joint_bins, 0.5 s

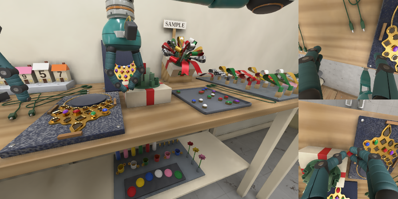R joints 100 42 -65 95 89 -96 -27, 484 -45 935, 0 0 -100, -20 98 0, 7, tips 0 -13 146, 12 11 147, -12 11 147. L joints 116 69 -93 109 -84 90 -26, 472 248 951, 0 25 -97, 2 -97 -25, 126, tips 0 75 146, 12 -74 147, -12 -74 147. Torso joints 436. Base. Head -16 23. Camera 192 -26 1010, 89 -26 -38, -28 -96 0

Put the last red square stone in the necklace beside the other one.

138 76 115 86 118 138 148 0 128 128 128 128 128 128 128 128 128 128 130 128 129 127 128 126 255 128 128 128 128 128 128 128 128 128 128 128 128 128 128 128
